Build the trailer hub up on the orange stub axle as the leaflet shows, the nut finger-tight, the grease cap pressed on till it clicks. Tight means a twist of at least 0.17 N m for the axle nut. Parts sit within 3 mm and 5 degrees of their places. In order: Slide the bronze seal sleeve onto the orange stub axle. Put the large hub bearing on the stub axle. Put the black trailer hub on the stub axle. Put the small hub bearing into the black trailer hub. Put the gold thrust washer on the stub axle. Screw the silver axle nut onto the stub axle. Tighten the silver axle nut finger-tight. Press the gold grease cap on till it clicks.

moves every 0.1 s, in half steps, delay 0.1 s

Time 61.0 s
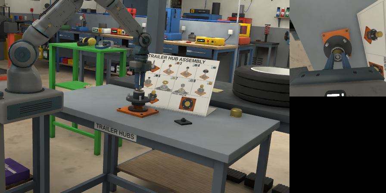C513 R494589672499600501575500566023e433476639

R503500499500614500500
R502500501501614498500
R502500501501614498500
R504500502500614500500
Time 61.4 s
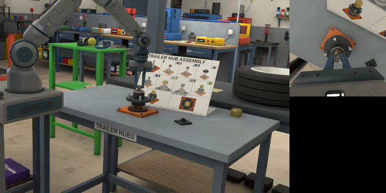C513 R494589672500600500600500493023e430476645

R504500502500614500500
R504500502501614498500
R504500502501614498500
R504500502503612499500
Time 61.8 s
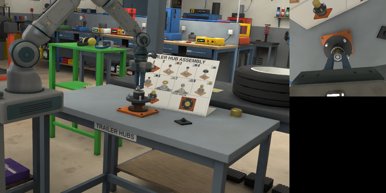C513 R494589671500600500564500424023e427476652

R504500502503612499500
R504500502501614498500
R504500502501614498500
R504500502503614499500
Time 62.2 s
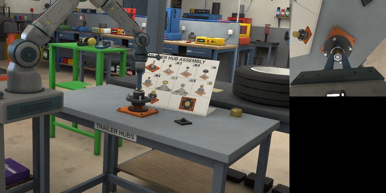C513 R494589671500600499491499400023e425477659

R504500502503612499500
R504500502501612498500e487514542
R504500502501614498500
R502500501501614498500
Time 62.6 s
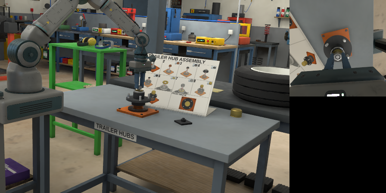C513 R494589671500600499423499436023e423480666

R502500501501612498500
R502500501501612498500
R502500501501614498500
R502500501501614498500
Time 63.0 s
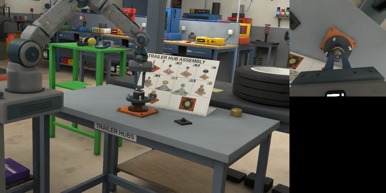C513 R494589671499600499401499511023e420483674

R502500501501612498500
R501500503501612498500
R501500503501606498500
R501500503501570498500
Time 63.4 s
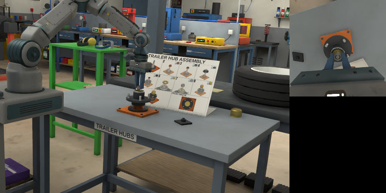C513 R494589671499600499438500578023e418488681

hold
hold
hold
R501500503501500498515
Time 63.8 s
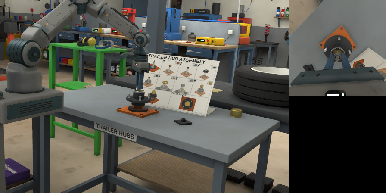C513 R494589671499600499465500594023e417490684

hold
hold
hold
R500500500500474500500e502498496
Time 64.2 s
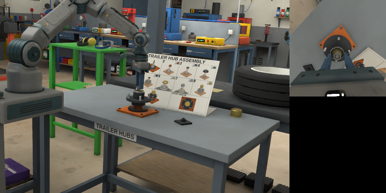C513 R495589672500600500465500594038e417490684

R500500500500430500500
R501500498500396500500
R500498496500382500500
R501500498498380499500
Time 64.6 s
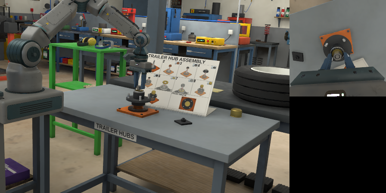C513 R495589671500600500424500565038e418487681

R500500500498380499500
R500500500498380499500
R500498500500380500500
R500498500500382500500
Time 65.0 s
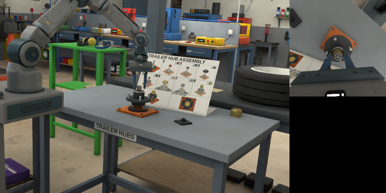C513 R495589671500600499401500486038e421482673

R500498500498382499500
R500500500498382499500
R500500500500380500500
R501500498499380502500
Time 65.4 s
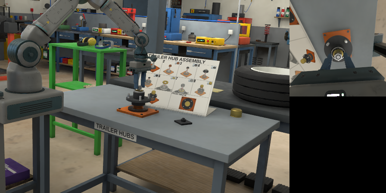C513 R495589672501600500444500417038e423479665

R501500498498380499500
R500500500498382499500
R498500499498382499500
R500500500500382500500
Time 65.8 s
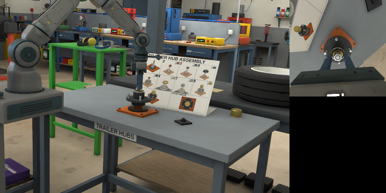C513 R495589671501600500524500403038e426477657

R500500500500380500500
R500500500498380499500
R500500500498382499500
R500500500497382501500
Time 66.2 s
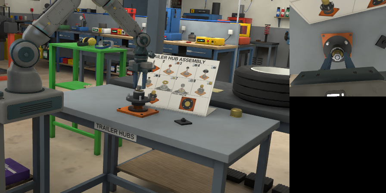C513 R495589672501600500588499453038e429476649

R501500498499380502500
R500500500500380500500
R500500500500382500500
R498500499498382499500
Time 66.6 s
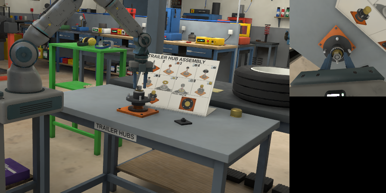C513 R495589672500600501594500535038e432476642

R500500500498382499500
R500500500500380500500
R500500500500380500500e514508471
R501502498500380500500
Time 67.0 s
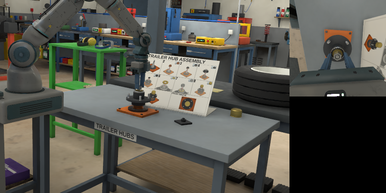C513 R495589672500600500537500593038e435477635

R498500499498382499500
R500500500500406500500
R500500500500450500500
hold
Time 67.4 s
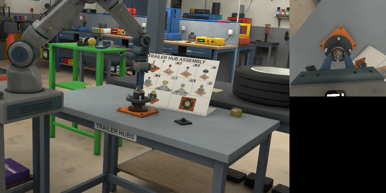C513 R495589672500600500466500594038e437479629

hold
R498500499500502500462
hold
hold
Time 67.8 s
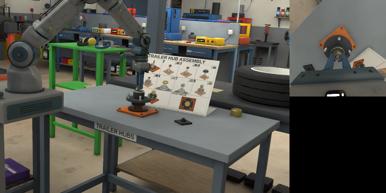C513 R495589672500600500465500594023e437479629

R501500498
R501500498499526502500
R501500498500570500500
R501500498500604500500
R501500498500618500500
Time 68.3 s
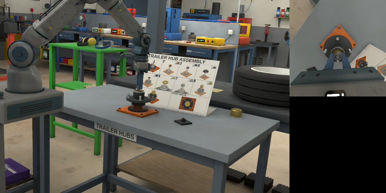C513 R495589672500600500484500599023e437478630

R500500500500620500500
R500500500500620500500
R500498500502620501500
R502498501503618499500
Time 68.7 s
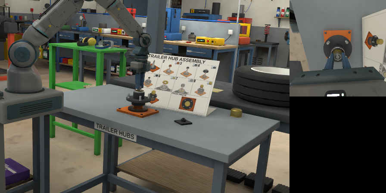C513 R494589671500600500563500578023e434477638

R502498501501618498500
R502498501500620500500
R504498502501620498500
R504498502501620498500
